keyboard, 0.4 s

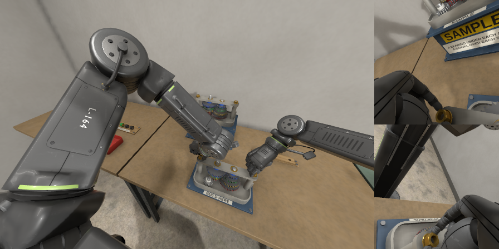R 253 430 254, 0 100 0, -91 0 -41, 9, tips 12 24 104, 13 55 106, 5 36 62, -8 34 55, -18 33 50. L 58 430 333, 0 100 0, 41 0 -91, 9, tips 13 -24 105, 13 -54 105, 5 -37 62, -8 -34 55, -18 -33 50. Base. Camera 577, 0 62 79, 100 0 0

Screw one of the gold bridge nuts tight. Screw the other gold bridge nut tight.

R> d1 e40 x6 thumb 0 6 0 index 0 2 0 L> d1 s1 e40 x9 thumb 1 -12 -4 index 2 13 -4 middle 0 0 -1 ring 0 0 -1 little 0 0 -1
